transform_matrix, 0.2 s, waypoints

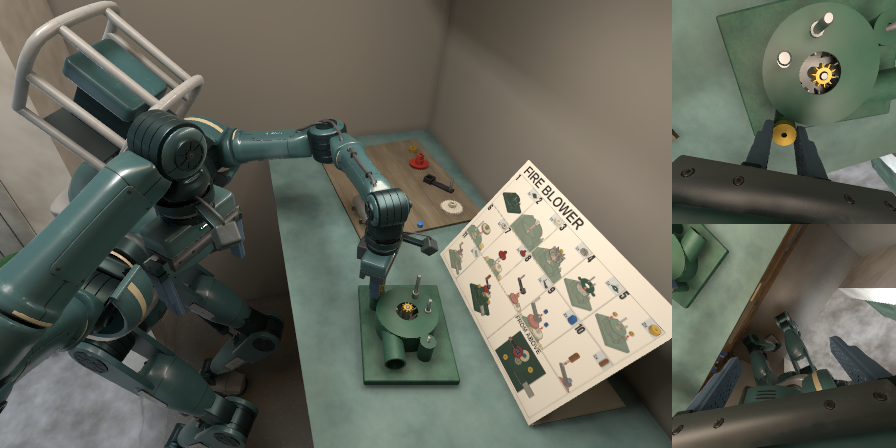R 277 -221 303, -1 0 -100, -35 -94 0, 110. L 508 -13 86, 0 0 -100, -23 -97 1, 26. Base. Camera 517 -555 733, -13 73 -67, 98 18 1
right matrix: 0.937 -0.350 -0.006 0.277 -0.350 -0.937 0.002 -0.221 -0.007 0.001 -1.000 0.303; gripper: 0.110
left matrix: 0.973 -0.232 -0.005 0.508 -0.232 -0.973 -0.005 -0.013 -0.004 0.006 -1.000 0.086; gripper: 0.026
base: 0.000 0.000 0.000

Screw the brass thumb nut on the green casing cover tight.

right matrix: 0.937 -0.350 -0.007 0.277 -0.350 -0.937 0.002 -0.221 -0.007 0.001 -1.000 0.303
left matrix: 0.755 -0.656 -0.006 0.509 -0.656 -0.755 -0.002 -0.013 -0.003 0.006 -1.000 0.087; gripper: 0.000
